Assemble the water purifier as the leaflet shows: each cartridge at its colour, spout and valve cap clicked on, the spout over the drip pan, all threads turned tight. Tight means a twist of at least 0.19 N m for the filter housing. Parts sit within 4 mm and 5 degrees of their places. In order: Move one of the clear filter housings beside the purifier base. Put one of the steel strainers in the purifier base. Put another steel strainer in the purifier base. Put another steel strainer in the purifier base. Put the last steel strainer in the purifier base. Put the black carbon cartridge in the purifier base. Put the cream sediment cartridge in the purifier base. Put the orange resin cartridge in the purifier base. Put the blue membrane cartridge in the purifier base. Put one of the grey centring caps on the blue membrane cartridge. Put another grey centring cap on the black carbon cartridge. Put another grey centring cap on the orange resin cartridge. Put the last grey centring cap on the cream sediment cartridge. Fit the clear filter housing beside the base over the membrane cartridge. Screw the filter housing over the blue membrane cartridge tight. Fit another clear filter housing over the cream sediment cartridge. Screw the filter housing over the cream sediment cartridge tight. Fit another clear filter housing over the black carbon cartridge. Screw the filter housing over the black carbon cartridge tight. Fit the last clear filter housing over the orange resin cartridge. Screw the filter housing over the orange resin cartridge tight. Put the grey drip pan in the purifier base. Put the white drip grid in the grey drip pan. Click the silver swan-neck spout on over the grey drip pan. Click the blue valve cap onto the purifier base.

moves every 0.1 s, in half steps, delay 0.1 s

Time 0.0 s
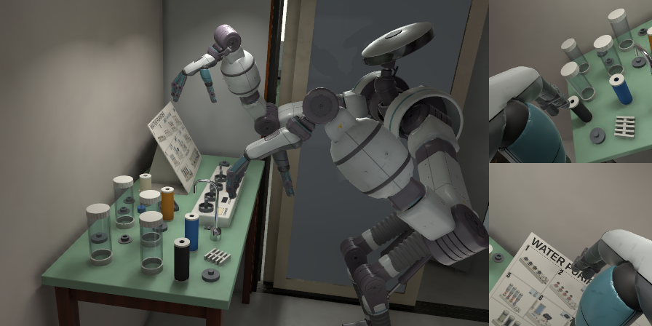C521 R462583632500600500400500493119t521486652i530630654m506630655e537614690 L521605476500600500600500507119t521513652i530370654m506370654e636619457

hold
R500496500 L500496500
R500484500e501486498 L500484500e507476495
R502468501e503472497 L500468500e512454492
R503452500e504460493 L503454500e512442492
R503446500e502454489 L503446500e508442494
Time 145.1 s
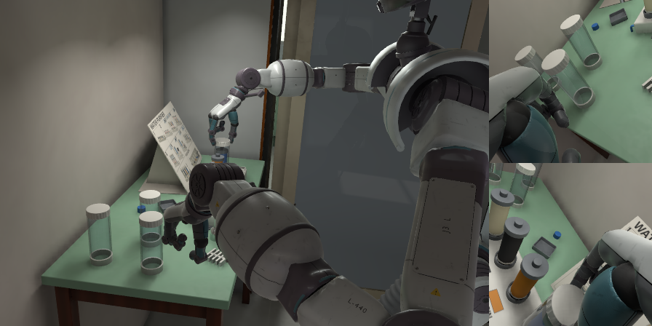C521 R491618617502600500408501461032t520522653i521594655m509554581e623556656 L478635446500600500574500433018t524469633i525414636m509446593e563600337

R501498498500570503500m500501498
R501500498500570503500
R501500498502572501500
R500500497502578501500
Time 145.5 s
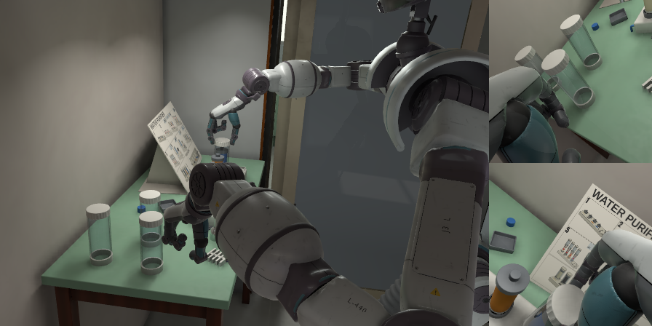C521 R491618617501600499400501510032t520522653i521594655m509555580e624556656 L478635446500600500574500433018t524469633i525414636m509446593e563600337

R498500499503586500500
R498500499501594498500e436544491
R498500499501600498500
R498500499503604500500
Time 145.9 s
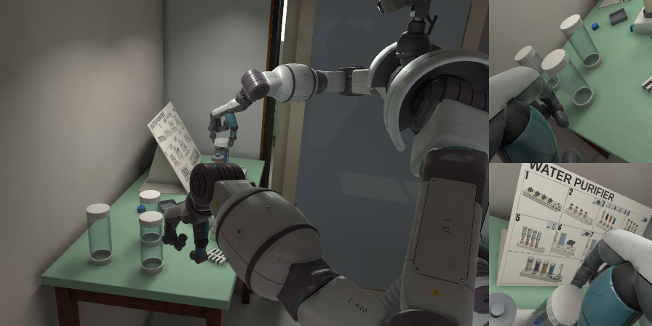C521 R491618617500600498427501568032t521522653i521594655m509555580e614564654 L478635446500600500574500433018t524469633i525414636m509446593e563600337

R498500499504606498500
R498498499503594497500
R498498499503556497500
hold
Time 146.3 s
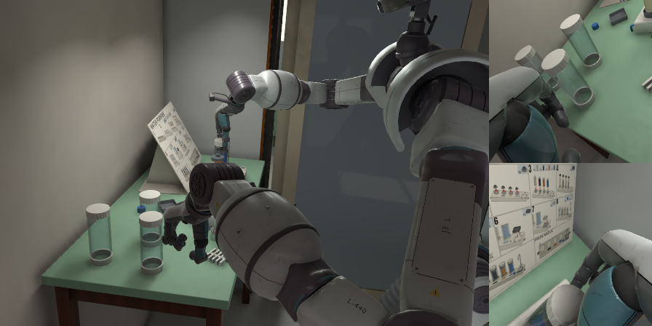C521 R491618617499600499479501598032t520522653i521594655m509555580e597576649 L478635446500600500574500433018t524469633i525414636m509446593e563600337

R500498500503504497500
Rt505530494m500501499
hold
hold
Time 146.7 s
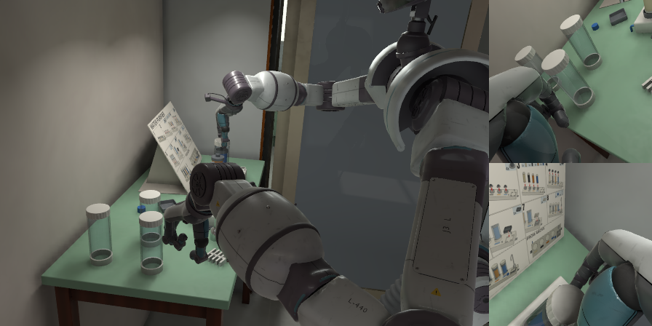C521 R491618617500600499481500598033t521521653i521593655m509556579e595576648 L478635446500600500574500433018t524469633i525414636m509446593e563600337

R498498499500504500500t504527495i504473494
Rt502512498i502488498
Rt500499500i500500501
R498498499502490501500i500501500
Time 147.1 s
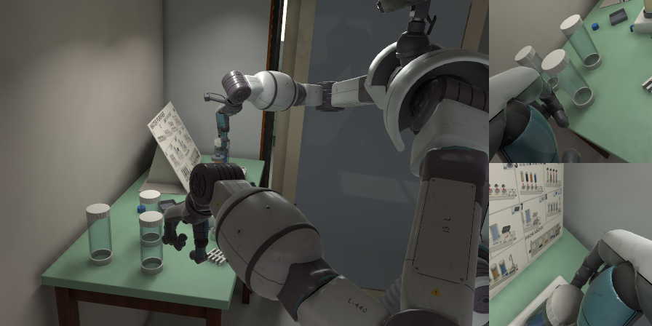C521 R491618617500600499482501598034t521520653i522594655m509556579e595577648 L478635446500600500574500433018t524469633i525414636m509446593e563600337

R498500499502452501500
R500500500500414500500t501500500i500500499
R503498503498396499500t500499500i500501500e609424537
R503498503499392502500t499496500i500504500
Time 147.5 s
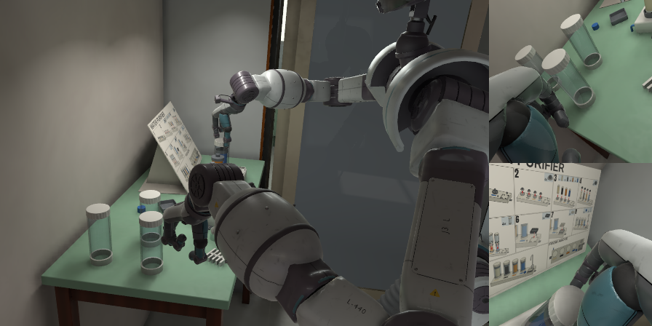C521 R491618617501600500437500578037t522519653i521596655m509556579e608568653 L478635445500600500574500433018t524469633i525414636m509446593e563600337

R503500500497398503500t499496500
R501502498496404502500i500502500
R499498502495412503500t500499500m500499506
R499498502495422503500t500501500i500499500m500498509
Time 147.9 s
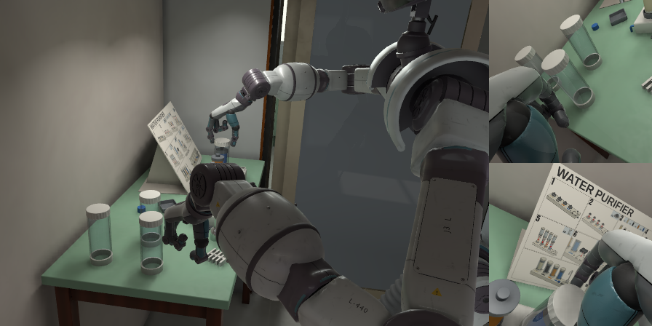C521 R491618616502600501402501520042t521515653i521599655m509556580e622557656 L478635445500600500574500433018t524469633i525414636m509446593e563600337

R500500503496428502500t500502500m500499510
R502500501496430502500m500500507
R499500502497430500500m500500505
R499500502497430500500
